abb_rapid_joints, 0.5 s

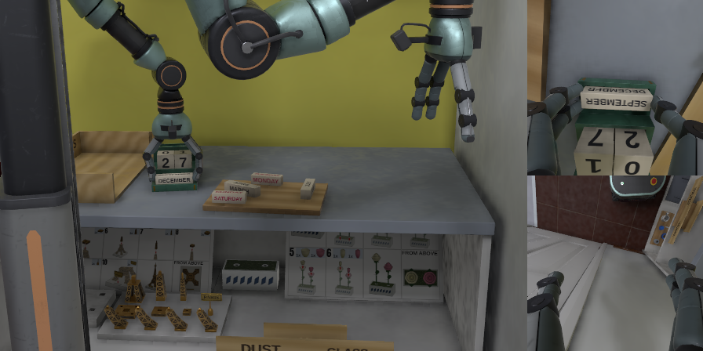R joints 15 -9 100 -10 -115 -92, 482 -188 288, 0 0 -100, 0 100 0, 126, tips 0 -75 146, 12 74 147, -12 74 147. L joints -41 41 84 45 -44 -12, 139 489 36, 1 0 -100, -99 12 -1, 81, tips 0 51 145, 12 -47 147, -12 -47 147. Torso joints 945. Base. Camera 21 -1159 519, 19 94 -29, 98 -20 -1
T_ROB_R: MoveAbsJ [15.3,-9.5,99.6,-10.1,-114.8,-91.7], vmax, fine, tool0;
T_ROB_R: g_MoveTo 126.1;
T_ROB_R: Set_thumb [0.0,-74.9,145.6];
T_ROB_R: Set_index [11.5,73.6,146.7];
T_ROB_R: Set_middle [-11.5,73.6,146.7];
T_ROB_L: MoveAbsJ [-41.0,40.6,83.8,44.5,-43.8,-12.4], vmax, fine, tool0;
T_ROB_L: g_MoveTo 81.5;
T_ROB_L: Set_thumb [0.0,51.2,145.4];
T_ROB_L: Set_index [11.5,-47.4,146.8];
T_ROB_L: Set_middle [-11.5,-47.4,146.8];
Set_torso [945.0];
Set_base [0.0,0.0,0.0];

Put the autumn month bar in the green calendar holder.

T_ROB_L: MoveAbsJ [-41.0,40.6,83.8,44.5,-43.8,-12.3], vmax, fine, tool0;
T_ROB_L: g_MoveTo 92.2;
T_ROB_L: Set_thumb [0.0,56.2,145.3];
T_ROB_L: Set_index [11.5,-52.7,146.8];
T_ROB_L: Set_middle [-11.5,-52.9,147.2];
